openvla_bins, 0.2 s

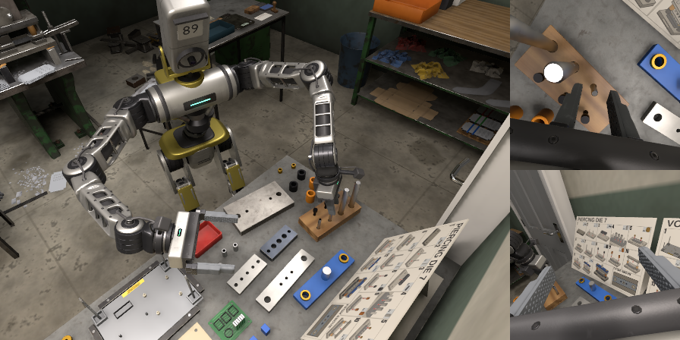R -51 154 696, 99 8 6, -2 73 -69, 110. L 245 112 1020, 27 73 63, -38 68 -62, 34. Base. Camera 935, -3 -69 -73

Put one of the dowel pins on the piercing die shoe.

128 128 128 128 128 128 255 128 129 129 128 128 127 79 128 128 128
